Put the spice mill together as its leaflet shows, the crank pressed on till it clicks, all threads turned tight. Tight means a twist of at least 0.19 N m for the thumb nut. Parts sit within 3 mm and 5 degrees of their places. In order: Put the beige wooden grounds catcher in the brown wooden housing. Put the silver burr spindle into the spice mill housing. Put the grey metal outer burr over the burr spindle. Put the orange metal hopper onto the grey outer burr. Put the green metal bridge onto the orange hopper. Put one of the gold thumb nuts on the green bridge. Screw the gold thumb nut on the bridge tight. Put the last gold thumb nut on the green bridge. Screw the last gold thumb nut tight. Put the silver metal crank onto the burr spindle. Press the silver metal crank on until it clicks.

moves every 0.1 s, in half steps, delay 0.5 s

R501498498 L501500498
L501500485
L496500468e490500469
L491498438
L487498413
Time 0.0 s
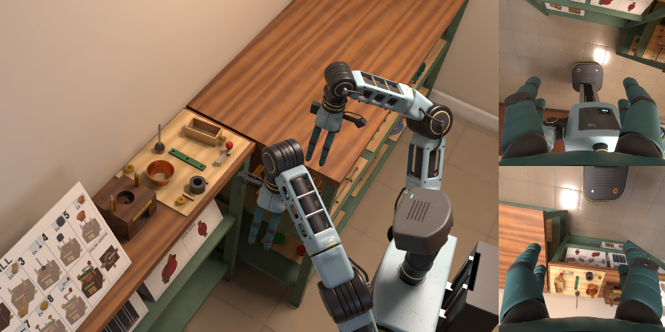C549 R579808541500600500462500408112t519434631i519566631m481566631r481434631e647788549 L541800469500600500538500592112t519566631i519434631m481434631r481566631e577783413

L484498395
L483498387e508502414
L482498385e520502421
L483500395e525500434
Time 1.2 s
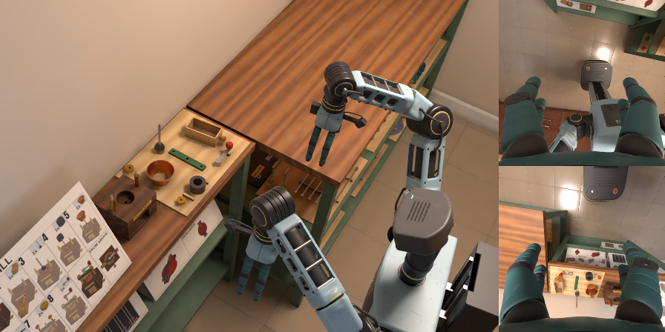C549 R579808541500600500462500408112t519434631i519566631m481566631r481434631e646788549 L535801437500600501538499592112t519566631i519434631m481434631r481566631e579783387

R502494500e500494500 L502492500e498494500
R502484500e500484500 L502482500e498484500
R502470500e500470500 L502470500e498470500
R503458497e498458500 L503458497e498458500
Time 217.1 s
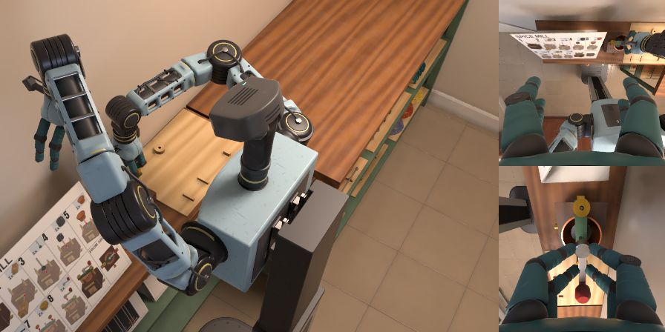C549 R449842536498600502414498551014t519486629i519516630m481511631r481490631e511780581 L433747474500600500551500586112t519566631i519434631m481434631r481566631e469730418

R502500501
hold
hold
hold
R504502501502498500500
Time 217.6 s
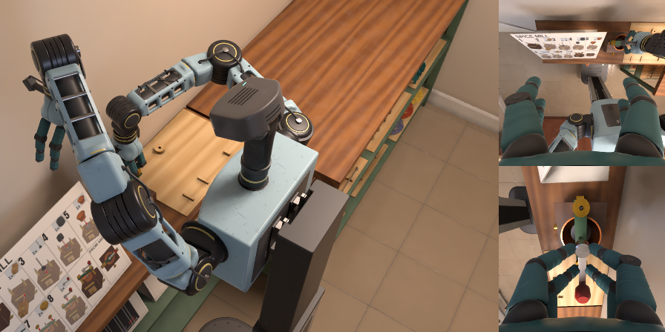C549 R449842536498600502414498551014t519485630i519516630m481511631r481490631e511780581 L433747474500600500551500586112t519566631i519434631m481434631r481566631e469730418

R504506501
R504508501502498500500
R504510499
R504510499
R504510499
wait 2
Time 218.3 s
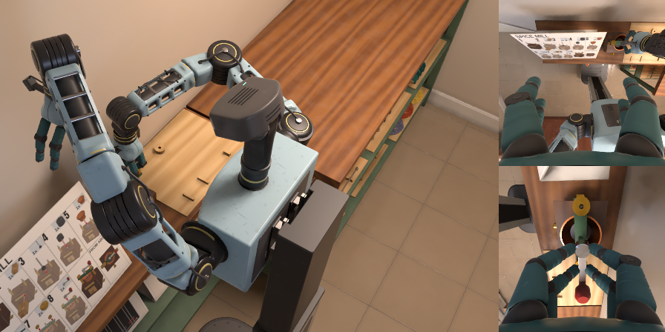C549 R449843537498600503414497550014t519485630i519516630m481511631r481490631e511781582 L433747474500600500551500586112t519566631i519434631m481434631r481566631e469730418

hold
R502506500t499526486i500459471m500459467r500538471
R502512500t499529483i500456465m500456461r500542465
Rt500530482i500455463m500455459r500543463
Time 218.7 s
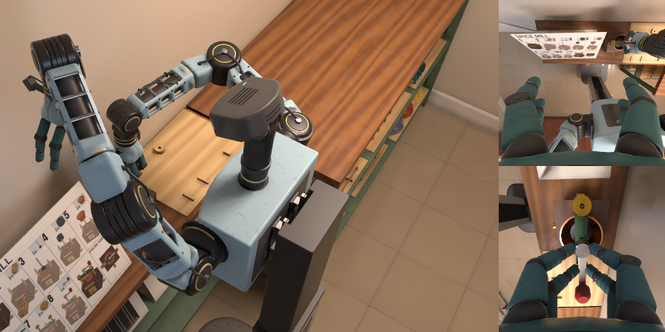C549 R449845536499600503414497550014t519485630i519516630m481511631r481490631e510782582 L433747474500600500551500586112t519566631i519434631m481434631r481566631e469730418

Rt500523488i500463476m500463473r500535475
Rt500508497i500486495m500485494r500514494
Rt500499500i500501500m500501500r500499500
Rt500497500i500503500m500503500r500497500
Rt500495500i500505500m500505500r500495500
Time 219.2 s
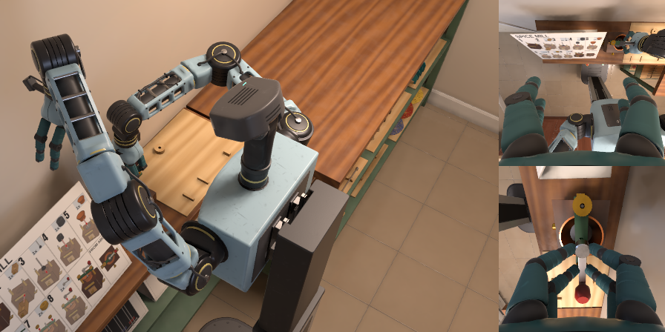C549 R449847536499600503414497550014t518486630i519516630m481511631r481490631e510782582 L433747474500600500551500586112t519566631i519434631m481434631r481566631e469730418

Rt500493500i500506500m500510499r500489499
Rt500493501r500490500
Rt500498501i500501500m500506500r500493500
hold
hold
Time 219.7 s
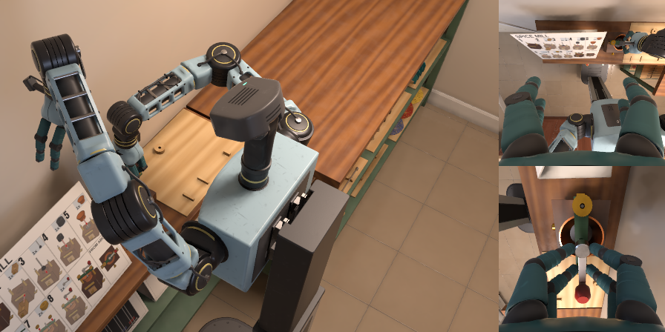C549 R449847536498600503414497550020t519483630i519519631m481514631r481487631e510782582 L433747474500600500551500586112t519566631i519434631m481434631r481566631e469730418

R502496500
R502482500e499486496
R504468499502500500500
R513466495503500497500
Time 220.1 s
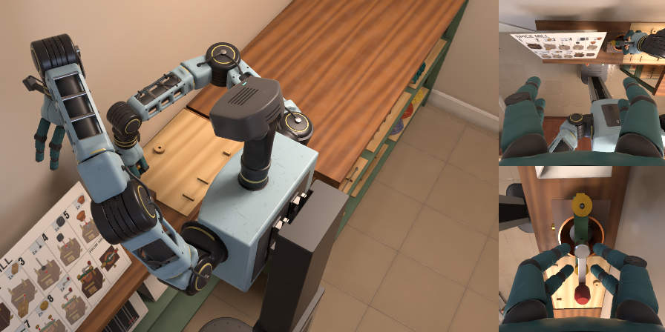C549 R449847536499600503414497550029t519477631i519523631m481522631r481478631e510782582 L433747474500600500551500586112t519566631i519434631m481434631r481566631e469730418

R524474490505500495500
R528488487504500493500
R526500488504500493500
R517512492
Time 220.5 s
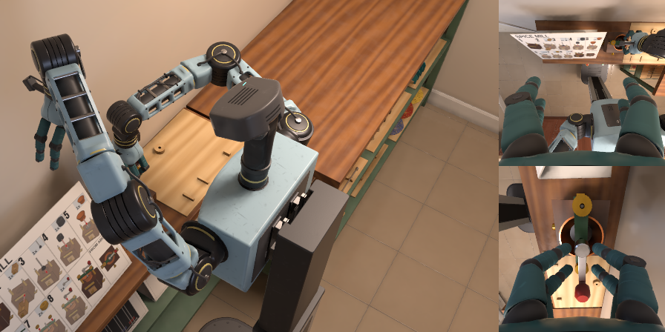C549 R449845537499600503414497550028t519478631i519522631m481522631r481478631e510781581 L433747474500600500551500586112t519566631i519434631m481434631r481566631e469730418

R510518498
R504520499
R504522499500500498500i500500501
R504528499
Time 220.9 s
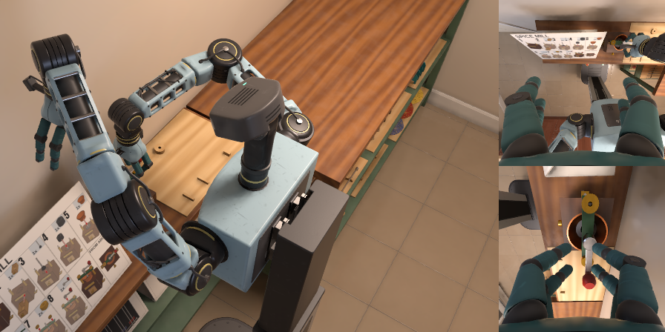C549 R453842535502600506414499550028t519478631i519522631m481522631r481478631e510779581 L433747474500600500551500586112t519566631i519434631m481434631r481566631e469730418

R504532501i500501503
R504532501
Ri500502504
Ri500503505
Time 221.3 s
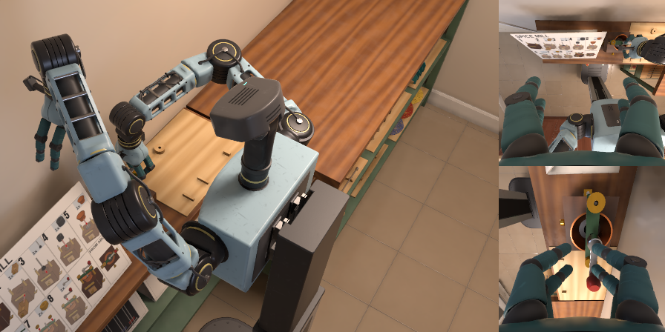C549 R454843534502600506414498550027t519478631i519521629m481522631r481478631e510779581 L433747474500600500551500586112t519566631i519434631m481434631r481566631e469730418

hold
Ri500504506
hold
Ri500505507
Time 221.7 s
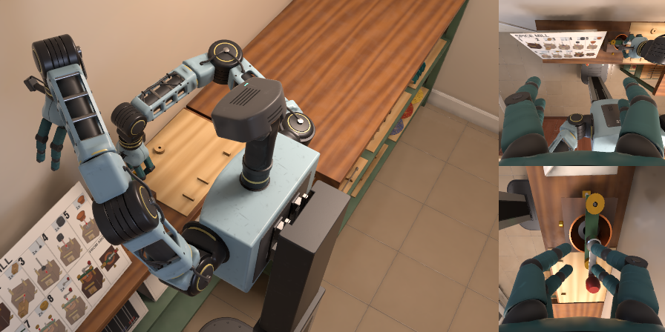C549 R453844534500600506414497551026t519478631i519520628m481522631r481478631e510780581 L433747474500600500551500586112t519566631i519434631m481434631r481566631e469730418

R506526499
R506512499i500506506
R506492499t500493500i500513505m500506500r500494500
R504470499t500481500i500528503m500518500r500482500
R504444499t500471500i500544497m500529500r500471500e498472490
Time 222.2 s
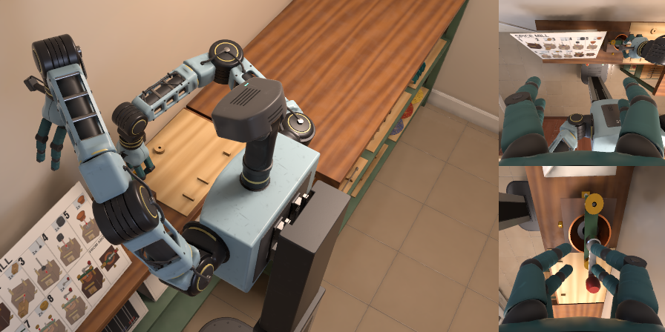C549 R453844534499600505414496551026t519478631i519520629m481522631r481478631e511780582 L433747474500600500551500586112t519566631i519434631m481434631r481566631e469730418

R516414488499500496500t500464500i500544494m500537500r500463500e506456492
R531398474498500500500t500472500i500526496m500530500r500469500
R549402455494500501500i500510498m500520499r500480499
R558414443493500504500i500499500
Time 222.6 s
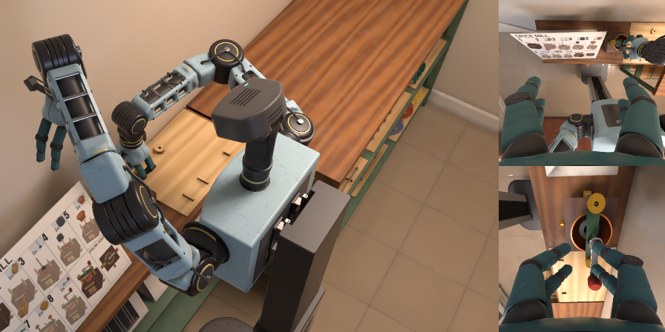C549 R454842534501600506414498550041t519472631i519529634m481527631r481473631e511779581 L432747474500600500551500586112t519566631i519434631m481434631r481566631e469730418

R558434443492500502500m500503499
R548452451494500501500
R533472467496500501500
R519486483
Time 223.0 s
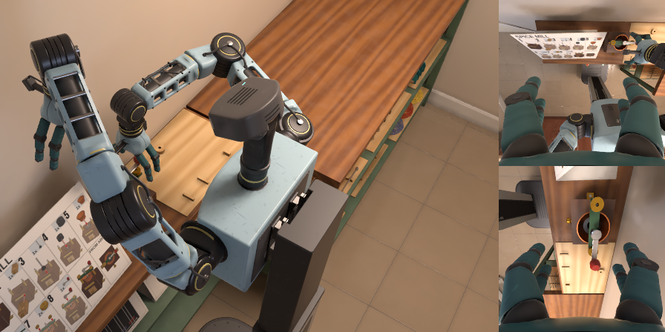C549 R458826531502600504414499550112t519435631i519568631m481563632r481437632e513772580 L433747474500600500551500586112t519566631i519434631m481434631r481566631e469730418

hold
hold
R502500500
hold
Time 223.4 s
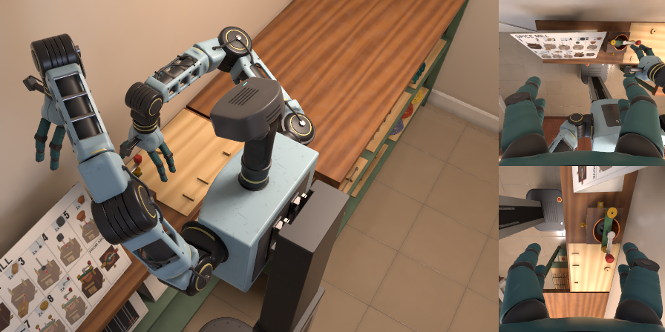C549 R466817522500600501414499550112t519434631i519566631m481566631r481434631e515767580 L433747474500600500551500586112t519566631i519434631m481434631r481566631e469730418

hold
hold
hold
hold
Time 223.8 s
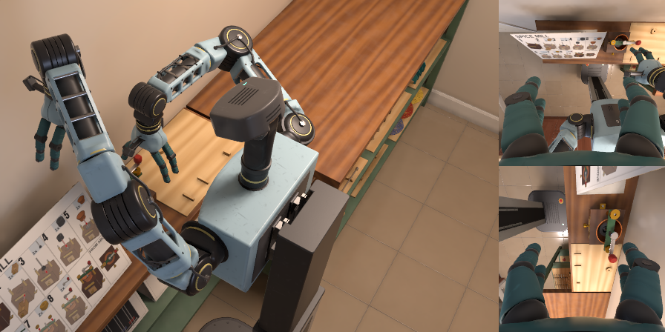C549 R467816521500600501414499550112t519434631i519566631m481566631r481434631e515767580 L433747474500600500551500586112t519566631i519434631m481434631r481566631e469730418

hold
hold
hold
hold
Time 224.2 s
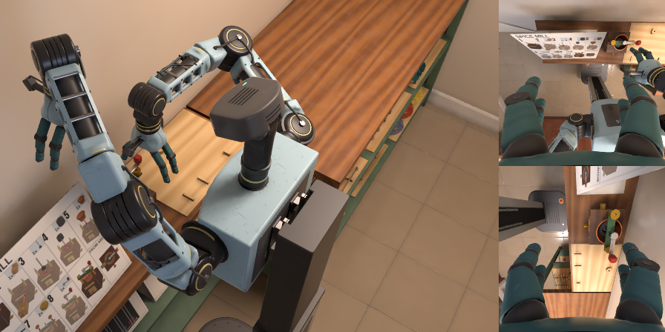C549 R466816521500600501414500550112t519434631i519566631m481566631r481434631e515767580 L433747474500600500551500586112t519566631i519434631m481434631r481566631e469730418

hold
hold
hold
hold
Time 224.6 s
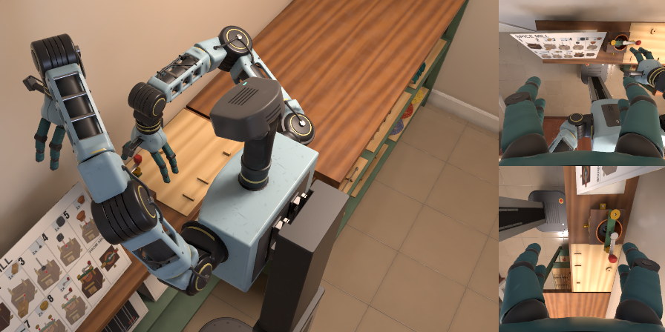C549 R466816521500600501414500550112t519434631i519566631m481566631r481434631e515767580 L433747474500600500551500586112t519566631i519434631m481434631r481566631e469730418

done
